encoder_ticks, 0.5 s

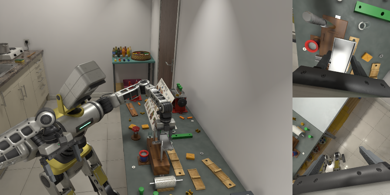R joints 154 71 -105 128 -60 104 -121, 295 -270 331, 29 0 -96, 0 -100 0, 110. L joints 119 67 -117 107 -80 86 -12, 415 330 142, 1 0 -100, 76 65 0, 60. Torso joints 355. Base. Camera 848 -631 911, -46 78 -43, 86 52 2
3795,2857,856,3506,1366,3230,671,110,3397,2806,717,3263,1140,3029,1907,60,355,0,0,2048

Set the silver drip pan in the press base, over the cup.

3796,2858,857,3506,1366,3230,671,110,3388,2819,715,3316,1125,3014,1946,55,355,0,0,2048
